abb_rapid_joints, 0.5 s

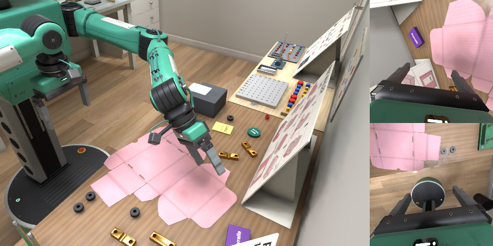R joints 105 40 -84 116 -73 98 -103, 482 -141 210, 0 0 -100, 0 -100 0, 110. L joints 86 3 -82 55 54 -69 -63, 850 -32 116, 61 -4 -79, -69 47 -56, 110. Torso joints 518. Base. Camera 1023 -471 632, -38 68 -63, 86 51 2
T_ROB_R: MoveAbsJ [104.8,40.0,-84.4,115.6,-73.3,98.4,-102.5], vmax, fine, tool0;
T_ROB_R: g_MoveTo 110.0;
T_ROB_L: MoveAbsJ [86.5,3.3,-81.6,55.0,53.6,-69.1,-63.3], vmax, fine, tool0;
T_ROB_L: g_MoveTo 110.0;
Set_torso [518.0];
Set_base [0.0,0.0,0.0];

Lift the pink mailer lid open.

T_ROB_R: MoveAbsJ [104.8,40.0,-84.5,115.7,-73.3,98.4,-102.5], vmax, fine, tool0;
T_ROB_L: MoveAbsJ [90.5,-1.7,-81.8,37.3,72.6,-86.2,-62.7], vmax, fine, tool0;
Set_base [0.0,0.2,0.0];
